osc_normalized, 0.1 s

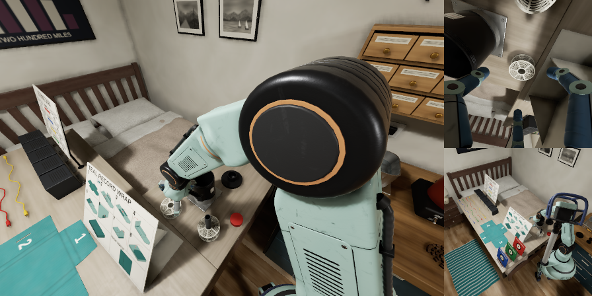R 435 226 165, 32 15 -94, -32 95 4, 108, tips 0 -62 147, 54 31 147, -54 31 147. Base. Camera 50 180 719, 70 -26 -66, -35 -94 0

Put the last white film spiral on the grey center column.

[0.068, 0.064, -0.066, -0.077, 0.125, 0.090, -0.52, 0.000, 0.000, 0.000, 0.000, 0.000, 0.000, 0.000, 0.000, 0.000, 0.000, 0.000, 0.000]
